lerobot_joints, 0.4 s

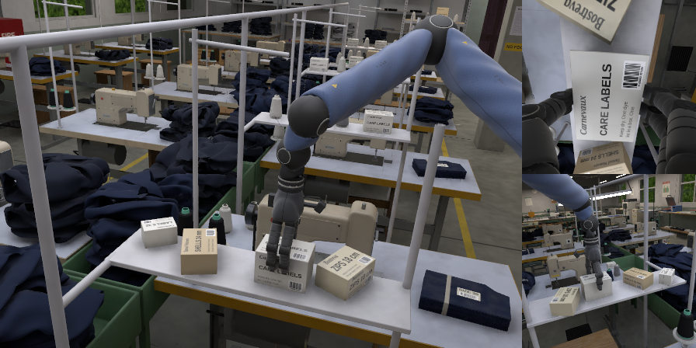R joints 10 119 -24 116 -66 19 67, 471 -718 73, 0 0 -100, 72 70 0, 89, tips 0 -59 177, 15 52 178, -15 52 178. Torso joints 735. Camera 996 72 670, -45 -81 -38, -88 47 5
{"j1.pos": 10.0, "j2.pos": 118.7, "j3.pos": -23.9, "j4.pos": 115.7, "j5.pos": -66.2, "j6.pos": 19.4, "j7.pos": 67.3, "grip.pos": 59, "thumb_x.pos": 0.0, "thumb_y.pos": -59.5, "thumb_z.pos": 176.9, "index_x.pos": 15.2, "index_y.pos": 52.3, "index_z.pos": 178.4, "middle_x.pos": -15.2, "middle_y.pos": 52.3, "middle_z.pos": 178.4, "t1.pos": 734.8}

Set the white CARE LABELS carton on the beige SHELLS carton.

{"j1.pos": 10.0, "j2.pos": 119.2, "j3.pos": -23.5, "j4.pos": 115.4, "j5.pos": -66.4, "j6.pos": 20.3, "j7.pos": 66.1, "grip.pos": 45, "thumb_x.pos": 0.0, "thumb_y.pos": -34.9, "thumb_z.pos": 174.7, "index_x.pos": 15.2, "index_y.pos": 32.2, "index_z.pos": 176.1, "middle_x.pos": -15.2, "middle_y.pos": 32.2, "middle_z.pos": 176.1, "t1.pos": 734.9}
